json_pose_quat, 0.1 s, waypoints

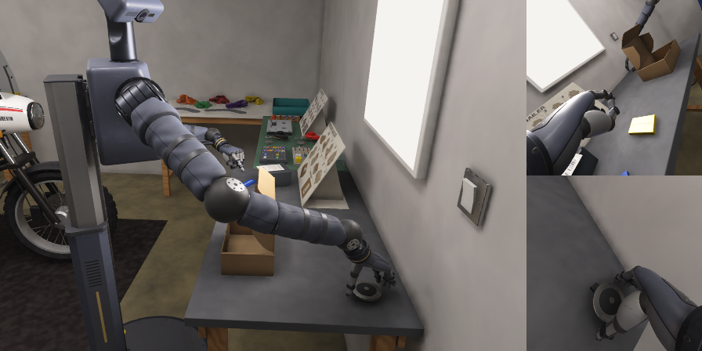R 576 -512 834, 0 0 -100, 99 10 0, 96, tips 15 -10 123, 21 103 125, 4 104 125, -12 105 122, -28 103 103. L 468 247 905, 17 -46 -87, -30 81 -50, 0, tips 33 -79 95, 29 -110 121, 5 -40 64, -10 -38 58, -22 -37 55. Base. Camera -19 -1171 1487, 37 85 -37, 92 -39 2
{"right": {"position": [0.576, -0.512, 0.834], "rotation": [0.002, -0.671, -0.742, 0.001], "gripper": 0.096, "thumb": [0.015, -0.010, 0.123], "index": [0.021, 0.103, 0.125], "middle": [0.004, 0.104, 0.125], "ring": [-0.012, 0.105, 0.122], "little": [-0.028, 0.103, 0.103]}, "left": {"position": [0.468, 0.247, 0.905], "rotation": [0.046, -0.172, 0.951, -0.252], "gripper": 0.000, "thumb": [0.033, -0.079, 0.095], "index": [0.029, -0.110, 0.121], "middle": [0.005, -0.040, 0.064], "ring": [-0.010, -0.038, 0.058], "little": [-0.022, -0.037, 0.055]}, "base": [0.000, 0.000, 0.000]}

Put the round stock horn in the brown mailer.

{"right": {"position": [0.576, -0.512, 0.818], "rotation": [0.000, -0.672, -0.741, 0.003], "thumb": [0.016, -0.009, 0.124], "index": [0.022, 0.104, 0.125], "middle": [0.004, 0.104, 0.126]}, "left": {"position": [0.467, 0.247, 0.905], "rotation": [0.045, -0.170, 0.953, -0.247], "ring": [-0.010, -0.037, 0.059], "little": [-0.022, -0.038, 0.055]}}
